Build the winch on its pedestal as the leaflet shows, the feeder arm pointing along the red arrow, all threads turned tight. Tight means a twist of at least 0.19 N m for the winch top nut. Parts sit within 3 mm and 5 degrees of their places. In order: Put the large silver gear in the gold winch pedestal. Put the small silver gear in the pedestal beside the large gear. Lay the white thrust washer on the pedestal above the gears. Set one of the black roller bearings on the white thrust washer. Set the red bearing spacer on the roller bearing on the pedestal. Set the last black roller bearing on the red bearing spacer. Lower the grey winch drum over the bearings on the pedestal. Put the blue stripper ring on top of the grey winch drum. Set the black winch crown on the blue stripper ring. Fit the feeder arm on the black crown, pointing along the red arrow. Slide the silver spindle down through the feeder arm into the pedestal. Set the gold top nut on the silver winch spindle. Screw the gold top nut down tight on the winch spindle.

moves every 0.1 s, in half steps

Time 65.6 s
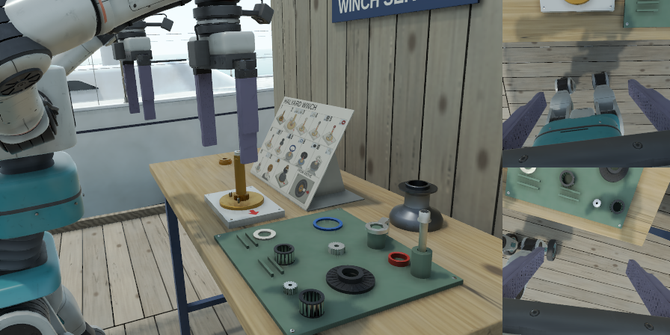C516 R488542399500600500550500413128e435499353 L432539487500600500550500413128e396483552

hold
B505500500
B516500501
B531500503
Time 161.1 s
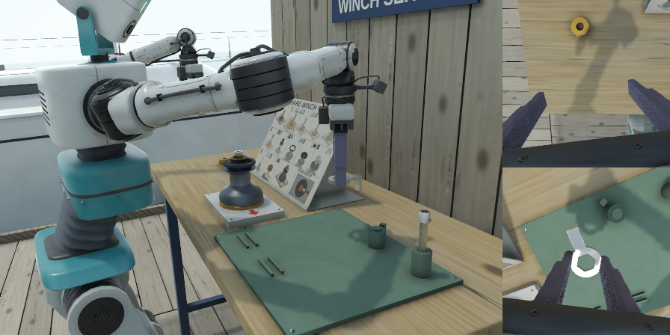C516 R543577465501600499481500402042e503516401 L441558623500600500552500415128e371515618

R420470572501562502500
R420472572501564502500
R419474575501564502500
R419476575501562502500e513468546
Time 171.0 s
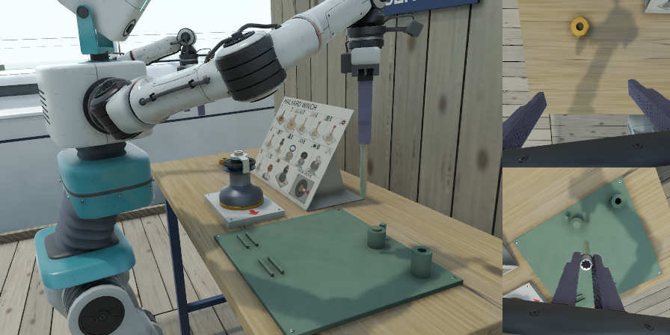C516 R551549444501600499474499403018e499510396 L442558623500600500552500415128e370515618

R425474583e504484514
R425476583e505480518
R425478583
R424478586
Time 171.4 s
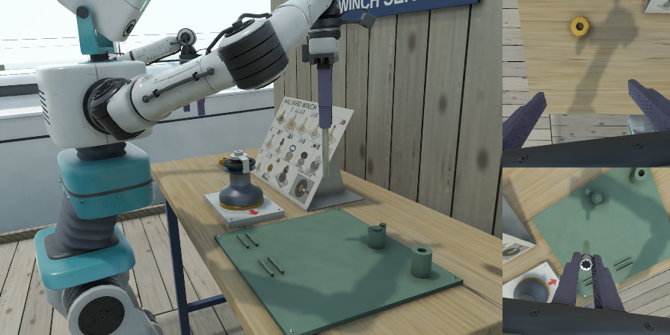C516 R535544462501600499474499403018e500505400 L441559623500600500552500415128e370515618

R424480586
R424482586
R424482586e509468549
R424484586e505462553
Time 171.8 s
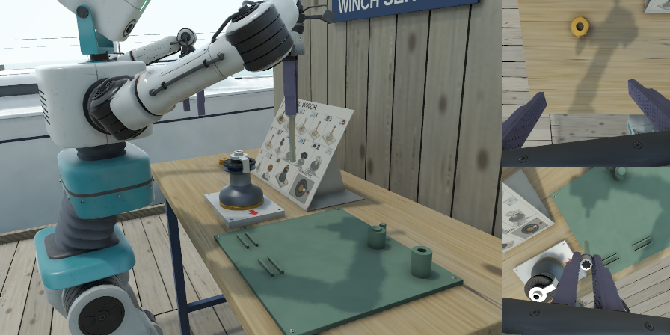C516 R518540480501600499474499403018e503499410 L442558623500600500552500415128e370515618

R423484584e504462559
R423486584e503466564
R425488583e499466569
R425490583e495468574
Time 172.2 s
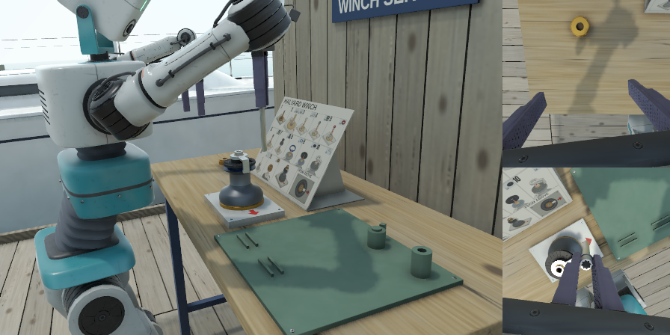C516 R502537498500600499474499403018e503491425 L442559623500600500552500415128e370515618

R426492585e493470578
R428498581e490474577
R442506565e489482561
R460512544
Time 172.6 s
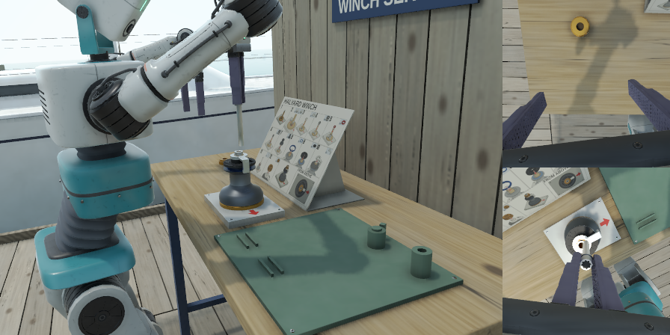C516 R488538514500600499474499403018e501485441 L441559623500600500552500415128e370515618

R481508522
hold
hold
hold
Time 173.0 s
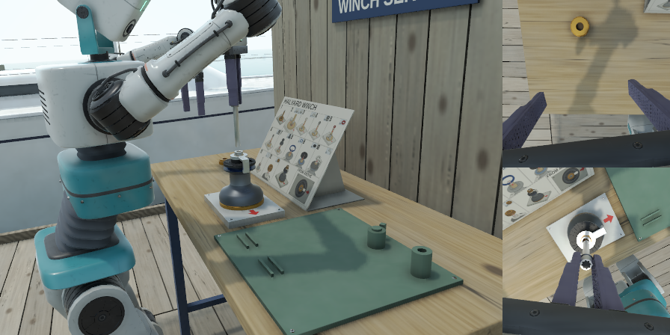C516 R486539516500600500474500403018e501485444 L442558623500600500552500415128e370515618

R502510499
R503522501
R503526501
R500524500
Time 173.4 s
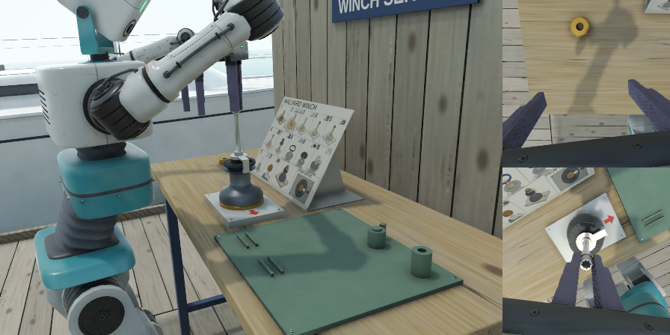C516 R487543516500600500474500403018e502487444 L442559623500600500552500415128e370515618

R500530500
R500542500
R502562499
R502580499e515526498
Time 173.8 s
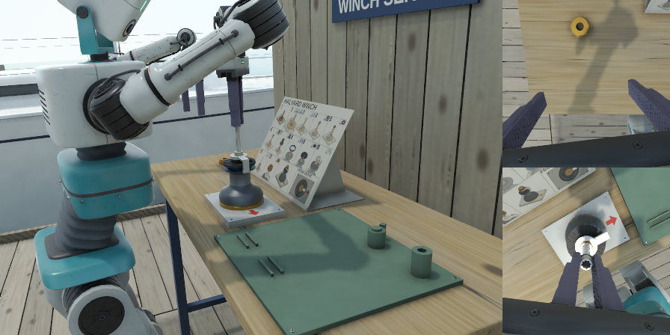C516 R487555516500600500474500403018e504491443 L441559623500600500552500415128e370515618

R500582500
R500572500
R500552500
R500530500
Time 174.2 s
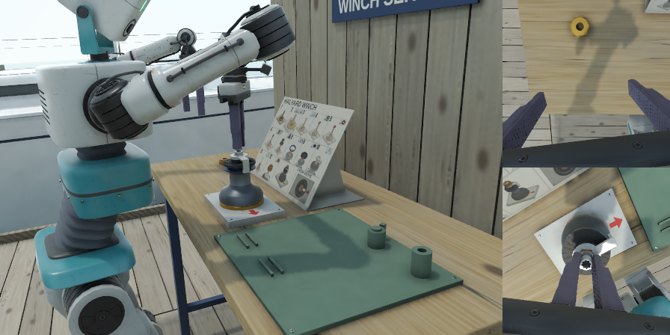C516 R487569516500600500474500403018e507497444 L442559623500600500552500415128e370515618

R500514500
hold
hold
R500502500500500500512
hold
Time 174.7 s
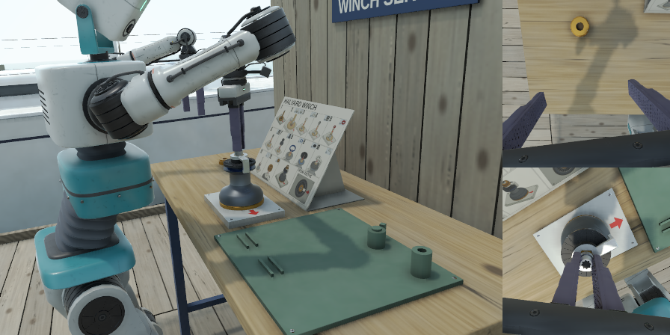C516 R487569516500600500474500403018e507497444 L441559623500600500552500415128e370515618

hold
hold
hold
hold
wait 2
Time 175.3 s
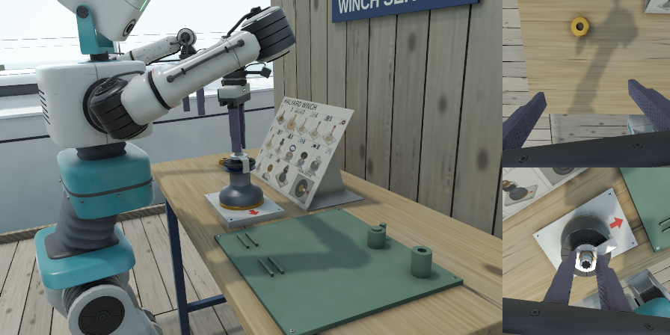C516 R487570516500600500474500403030e508498444 L441559623500600500552500415128e370515618

R500478500 L509518506500490500460
R502456499 L519538512500480500460
R502448496 L533558519500468500460
R506450487 L542572525500456500500
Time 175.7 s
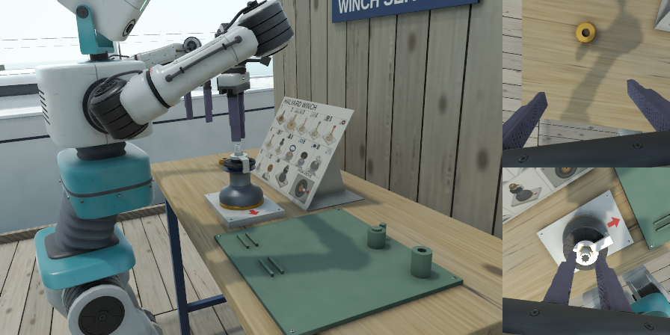C516 R487561515500600500474500403030e506495443 L447568626500600500567500426114e373517618

R521460463e496486456 L546584528500450500460
R536474437 L546586528502450499468
R543486418 L546584528502450499500
R546494412 L547584529502448499500
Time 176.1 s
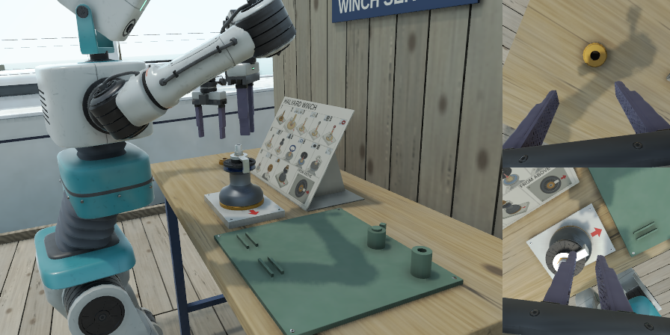C516 R495556501500600500474500403030e506495429 L457587632499600499590501456080e382522618

R549500412 L547582529502450499500
R549502412e487528409 L543578527502454499500
R549506410e481528413 L533562519501464497500
R548508411e478534417 L523540514501476497500
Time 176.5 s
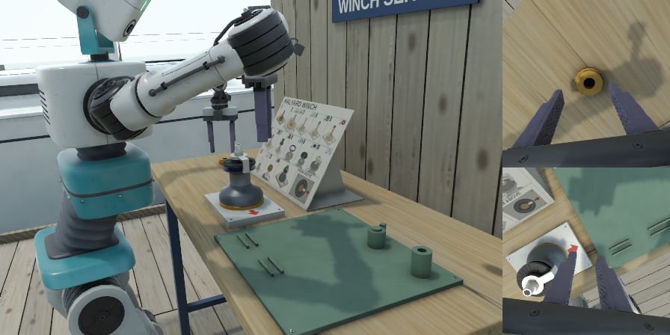C516 R506556481500600500474500403030e503501409 L465602637500600499599500486071e392528617

R548508411500500500500e475538423 L513518509502488499500
R549508412e472536430
R545510417 L502500499
R538508426
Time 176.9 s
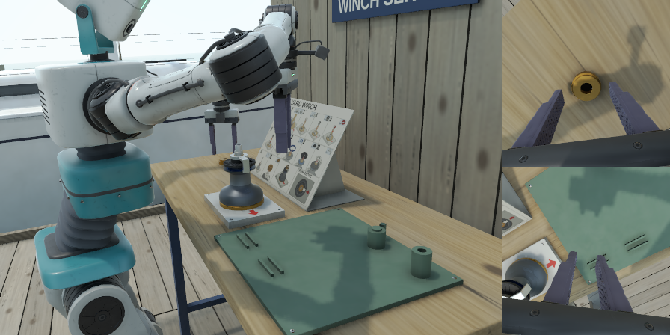C516 R515558463500600501474501403030e497510394 L466603637500600500599500489071e394529616

R530506446
R519504467
R509502485
hold
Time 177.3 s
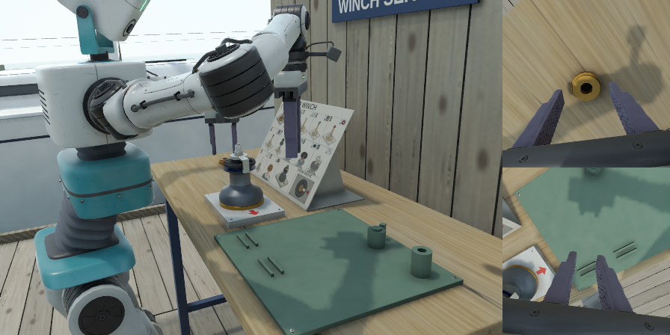C516 R519559456500600501474501403030e494514388 L466603637500600500599500489071e394529616

hold
hold
L500522500
L500544500
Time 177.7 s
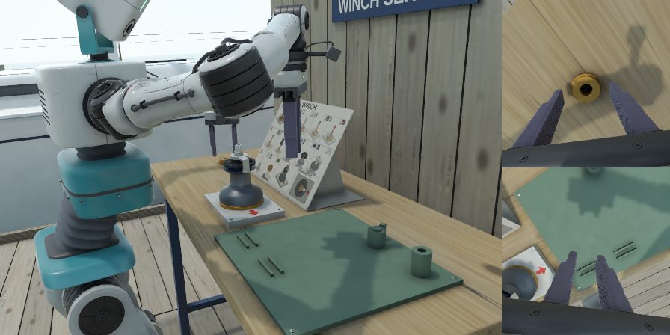C516 R519559456500600500474501403030e494514388 L466606637500600500599500489071e394530616

L500546500
L500530500
L500514500
L500504500
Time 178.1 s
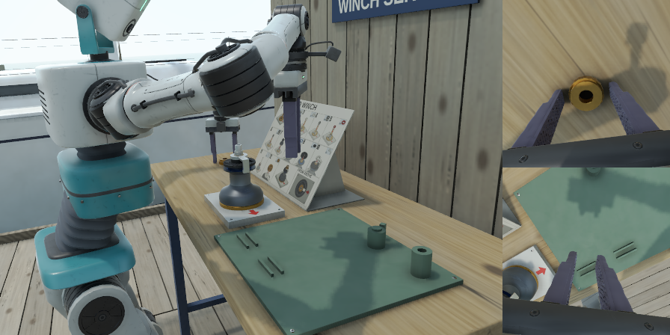C516 R519559456500600500474500403030e494514388 L466612637500600500599500489071e395533616

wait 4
L498500501
hold
hold
hold
L500500500500500500472
hold
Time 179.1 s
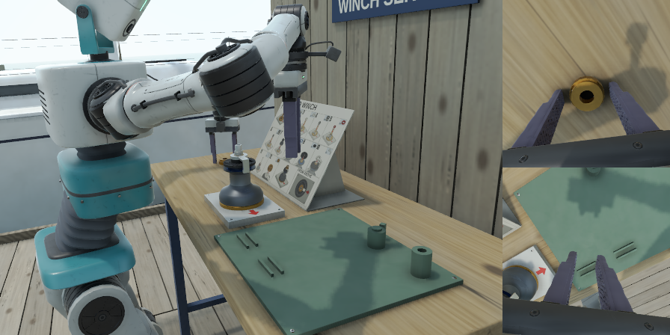C516 R519559456500600500474500403030e494514389 L466612638500600500599500489071e395533616

hold
hold
hold
hold
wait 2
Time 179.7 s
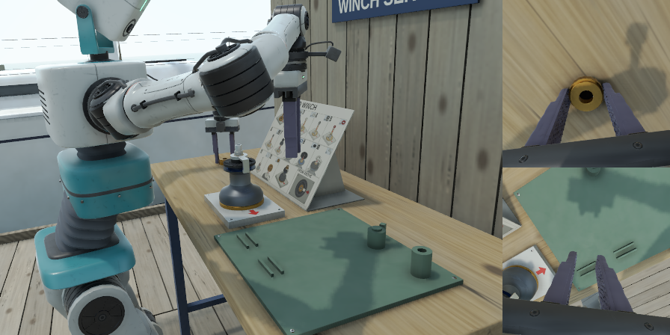C516 R519559456500600500474500403030e494514389 L466612638500600500599500489052e395533616

L502480489500492500500
L505458473500484500500e495476503
L510442449500472500500e495468503
L514438425500462500500
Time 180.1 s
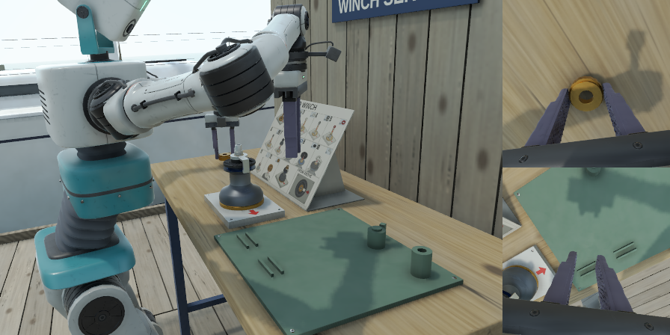C516 R519559457500600500474500403030e494514389 L467605632500600500600500501052e394529616

L515438412500458500500
L515440408497458499500
L516442405497456499500
L517444404498456501500
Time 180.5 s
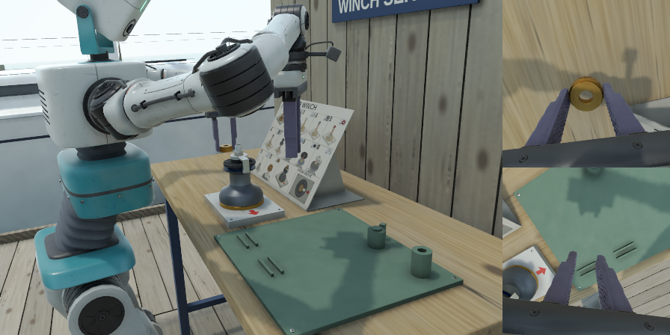C516 R519559457500600500474500403030e494514389 L470592612500600500594500533052e395524616

L519446403498456501500
L517448404498456501500
L517448404500456500500e534466483
L518450401499456498500
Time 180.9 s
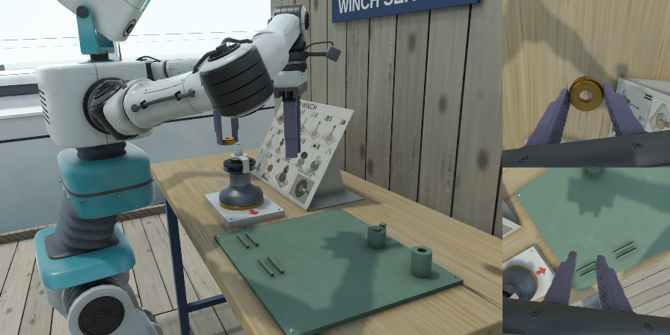C516 R519559457500600500474500403030e494514389 L474580591500600500579500562052e402517613

L518452401500456500500
L516454402498456501500
L518454401497454499500
L517456399499454498500
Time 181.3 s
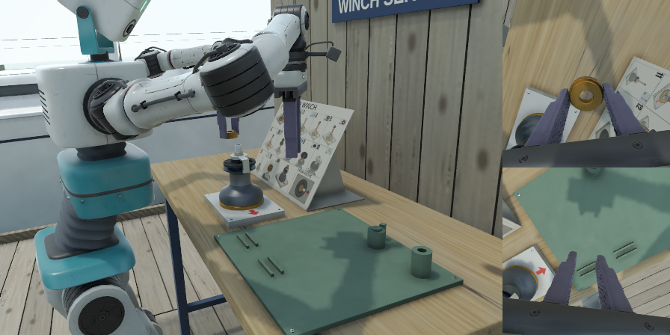C516 R519559456500600500474500403030e494514389 L477570569500600500554500584052e413511606

L517456399500456500500
L519458398500456500500
L519462398500456500500e551460442
L518466397497456499500e548460437
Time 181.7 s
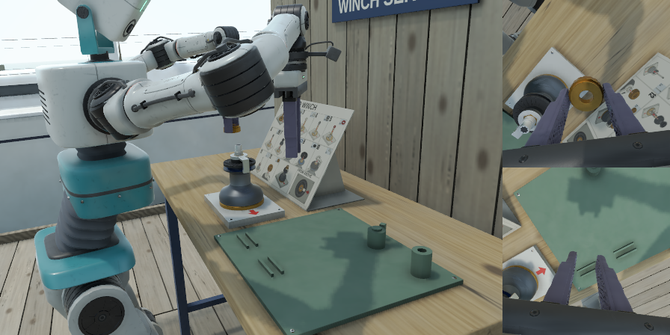C516 R519559457500600500474500403030e494513389 L481561547500600501524499597052e424503595

L519470396497456499500
L519478396500456500500
L519494398500458500500
L516510409499462498500
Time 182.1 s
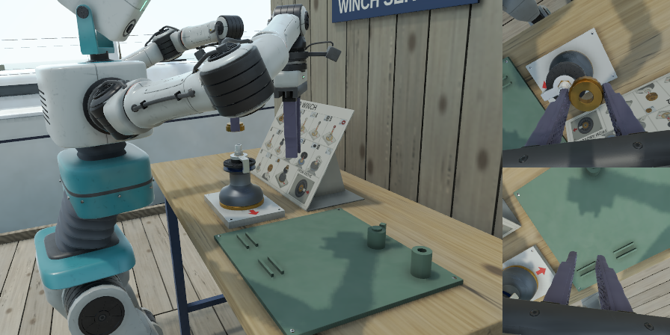C516 R519559456500600500474500403030e494514389 L485557524499600500491500600052e434497579

L510522441499472498500
L505528473499482498500
L500520493
L500506500
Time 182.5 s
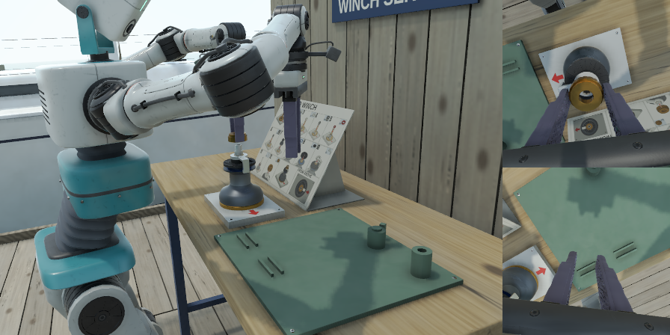C516 R519559457500600500474500403030e494514389 L486562516500600500476500597052e438498573

L501498502500500500500
hold
L500500500
L498510501
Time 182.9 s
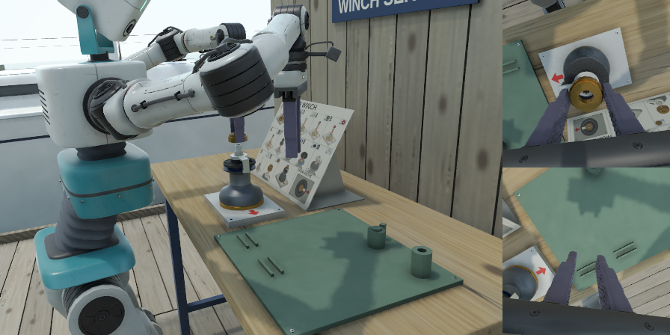C516 R519559456500600500474500403030e494514389 L486563516500600500476500597052e438498573

L498520501
L499526503
L498526501
L500524500
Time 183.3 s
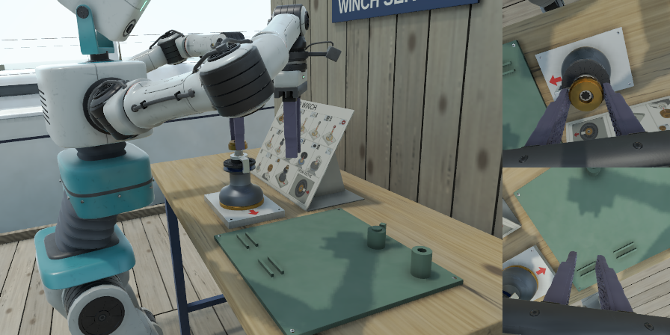C516 R519559456500600500474500403030e494514389 L486568516500600500476500597052e438500574

L500520500
L500512500
hold
L498500501
hold
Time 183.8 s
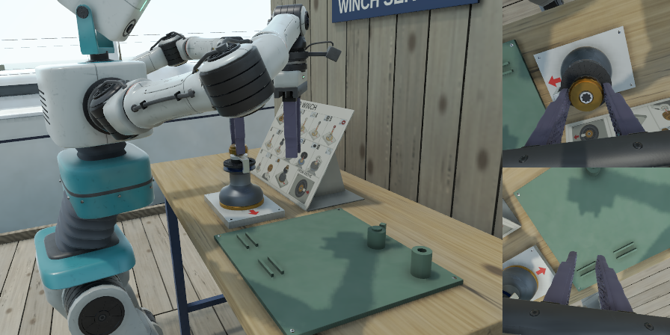C516 R519559456500600500474500403030e494514388 L486571516500600500476500597052e439501575

L498500501500506500500
L498500501500544500500
L498500501500586500500
L498500501500606500500
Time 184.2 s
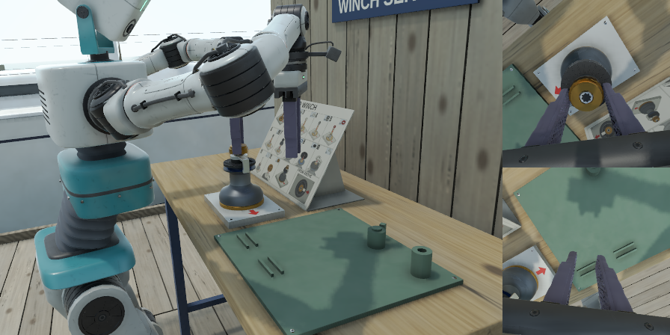C516 R519559456500600500474500403030e494514389 L486571516500600500518500598052e439503575

L498500501500610500500
L498500501500608500500
L498500501500608500500
L498500501500608500500
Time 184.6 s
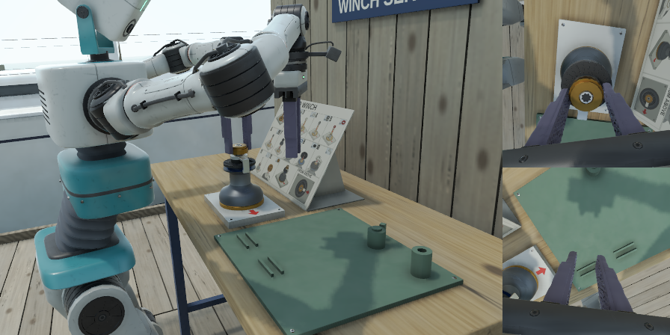C516 R519559456500600500474500403030e494514389 L486571516500600499584500554052e440508576

L498500501500608500500
L498500501500610500500
L498500501500610500500
L498500501500608500500
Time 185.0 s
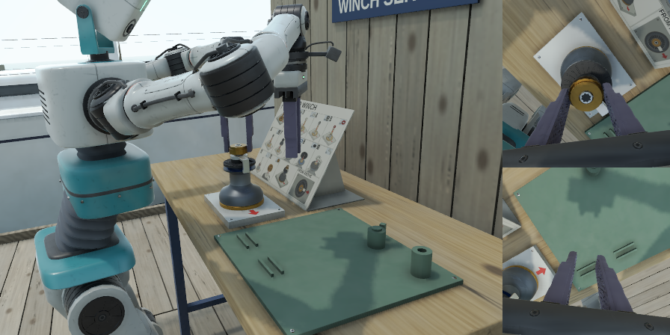C516 R519559456500600500474500403030e494514389 L486571516500600500597500476052e441511576

L498500501500608500500
L498500501499608498500
L498500501499608498500
L498500501499610498500
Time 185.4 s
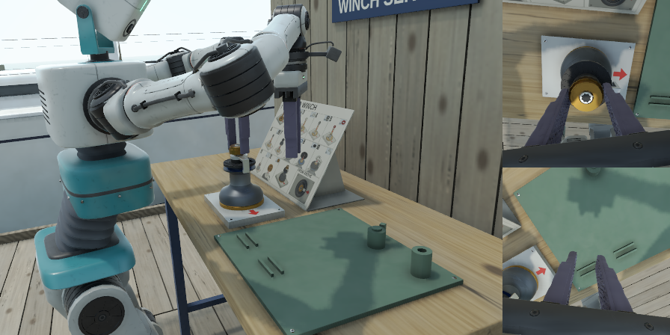C516 R519559456500600500474500403030e494514389 L486571516500600500549500413052e442514576

L498500501499610498500
L498498501500608500500
L498498501500608500500
L498498501500608500500
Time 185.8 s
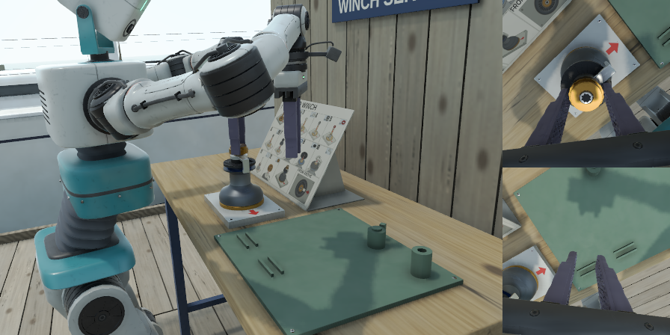C516 R519559456500600500474500403030e494514389 L486571516500600500470500405052e442516576

L498498501500600500500
L498498501500564500500
hold
hold
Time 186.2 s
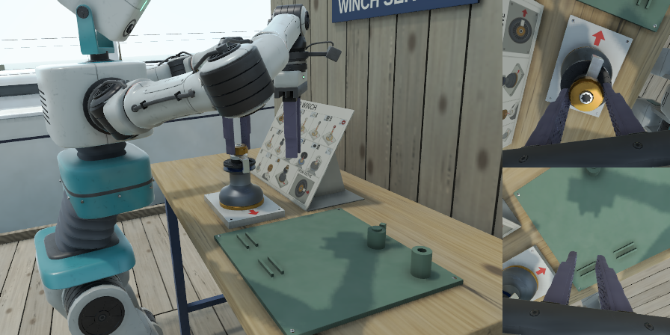C516 R519559456500600500474500403030e494514389 L486571516500600500436500423052e443517576

L498498501500500500500
hold
L498500501500500500510
hold
L498500501500498500500
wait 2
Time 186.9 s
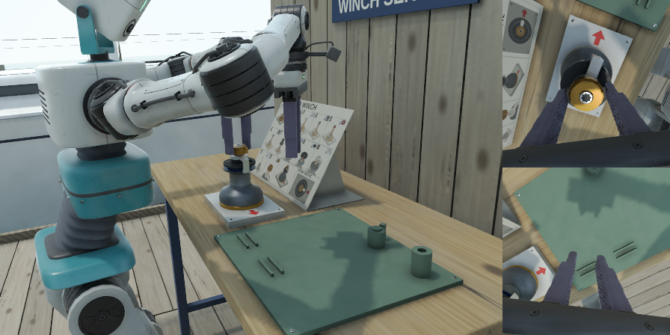C516 R519559456500600500474500403030e494514389 L486571516500600500436500423062e443517576

hold
L500500500500492500500
L500500500500456500500
L500500500500418500500e497488502
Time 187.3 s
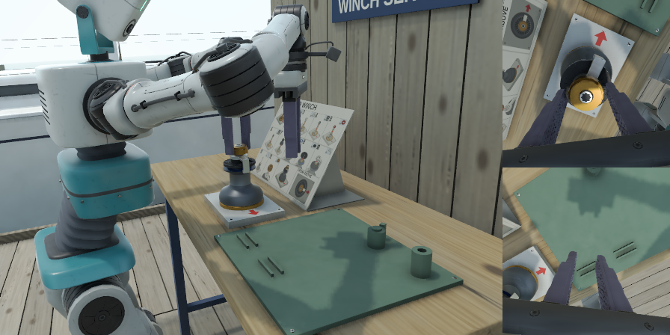C516 R519559456500600500474500403030e494514389 L486571516500600500448500415062e442517576

L500500500500400500500
L500500500500396500500
L500500500500394500500
L502500499498396501500
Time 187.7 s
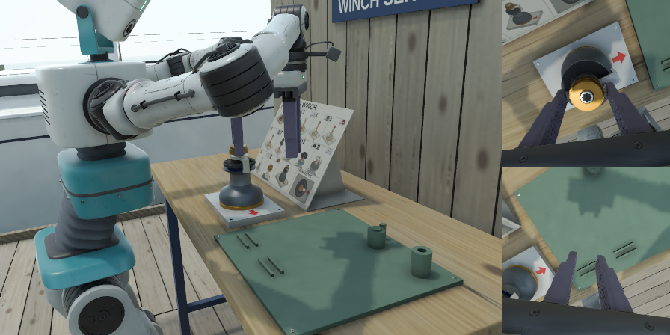C516 R519559456500600500474500403030e494514389 L486571516500600500522500402062e442515576

L500500500498396501500
L500500500500396500500
L500500500500396500500
L500500500500396500500
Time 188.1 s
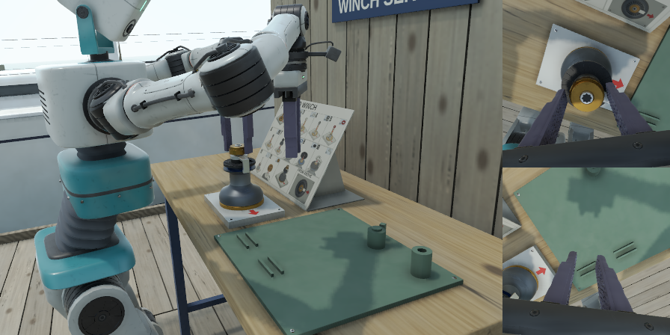C516 R519559456500600500474500403030e494514389 L486571516500600500584500446062e442513576

L500500500500396500500
L500500500500396500500
L500500500500396500500e496480498
L500500500500396500500
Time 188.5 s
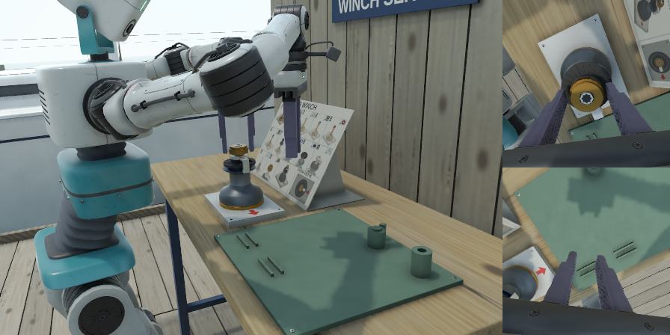C516 R519559456500600500474500403030e494514389 L486571516500600500598500521062e441509576

L500500500500396500500
L500500500498396501500
L500500500498396501500
L500498500500396500500
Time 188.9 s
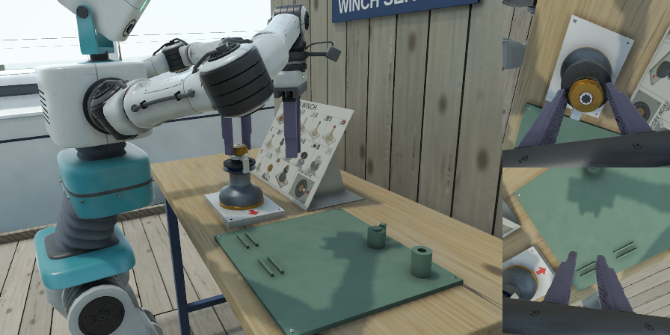C516 R519559456500600500474500403030e494514389 L486571516499600500554501584062e440506576

L500500500502396499500
L500500500500396500500
L499500498500396500500
L500500500500394500500
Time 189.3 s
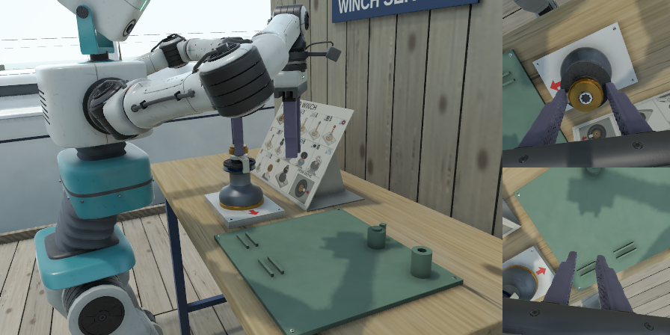C516 R519559456500600500474500403030e494514389 L486571516500600500479500598062e439502575

L500500500500396500500
L500500500500396500500
L500500500500396500500e492472491
L500500500500396500500
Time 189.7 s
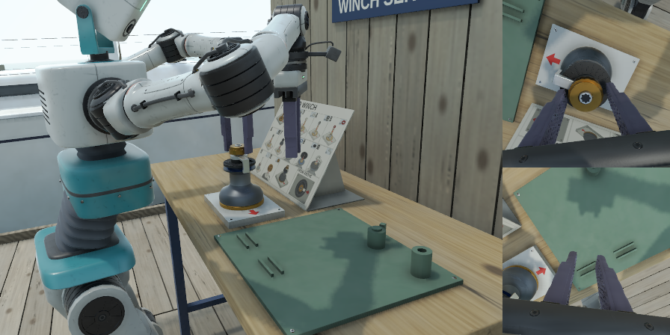C516 R519559456500600500474500403030e494514389 L486571516500600500416500554062e438498573

L500500500500396500500
L500500500498402501500
L500500500498440501500
L500498500500478500500
